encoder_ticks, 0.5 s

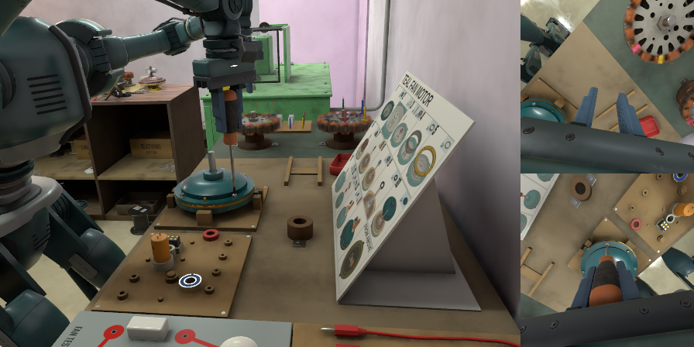R joints 127 8 -119 88 -50 73 100, 442 -2 193, 0 -1 -100, -58 -81 1, 29. L joints 99 70 -81 109 99 -106 -15, 405 343 195, 0 0 -100, 82 57 0, 30. Torso joints 333. Base. Camera 616 -746 386, -15 92 -36, 99 14 -5
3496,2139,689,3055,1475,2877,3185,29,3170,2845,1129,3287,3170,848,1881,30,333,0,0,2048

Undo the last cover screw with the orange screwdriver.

3562,2093,589,3059,1582,2804,3691,1,3169,2845,1129,3288,3169,848,1881,30,334,0,0,2048
